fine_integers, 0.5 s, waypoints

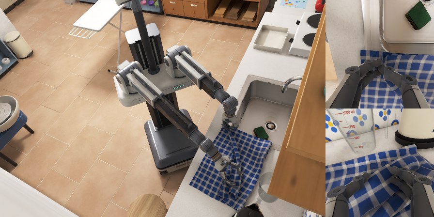R 854 206 936, 77 38 -51, 41 -91 -6, 44, tips 0 -31 146, 12 30 147, -12 30 147. L 547 309 953, 0 0 -100, 74 67 0, 0, tips 0 5 144, 12 -4 146, -12 -2 147. Camera 1329 -107 2336, -62 4 -78, 28 94 -17
85358,20642,93621,-24781,-4817,-13907,4405,0,-3114,14592,1152,2991,14659,-1151,3010,14663,54691,30927,95252,-12800,-28684,-72,0,0,533,14414,1151,-376,14596,-1151,-238,14658

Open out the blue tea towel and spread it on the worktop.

79656,14283,93545,-24670,-4755,-13984,4386,0,-3111,14598,1151,2973,14660,-1151,3119,14653,54699,30932,95244,-12797,-28678,-61,0,0,-2136,12642,1151,1854,13332,-1152,2097,13261
